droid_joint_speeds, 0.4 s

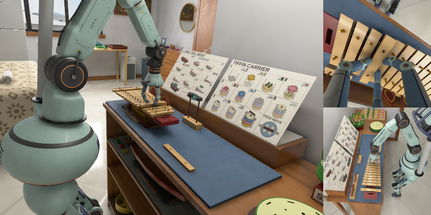R joints -12 17 121 -1 35 -76, 388 90 131, 0 2 -100, 2 100 2, 29, tips 0 -24 146, 19 11 147, -19 12 147. Torso joints 289. Base. Camera -144 -860 501, 49 80 -34, 86 -50 7

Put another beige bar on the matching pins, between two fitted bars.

[0.00, 0.02, 0.00, 0.00, -0.02, 0.00, 0.80, 0.000, -0.023, 0.010, 0.007, 0.017, 0.005, -0.007, 0.012, 0.004, 0.000, 0.000, 0.000, 0.000]
